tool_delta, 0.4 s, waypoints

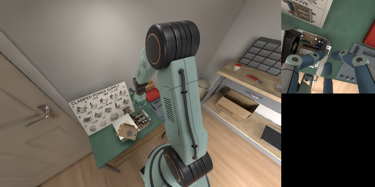R -6 621 468, -1 100 10, 91 -3 42, 18, tips 0 -17 146, 14 8 146, -15 8 146. Base. Camera 769, 0 73 68, 100 0 0

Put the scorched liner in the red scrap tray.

R441426485504494445502t500500500i501501500m499501500
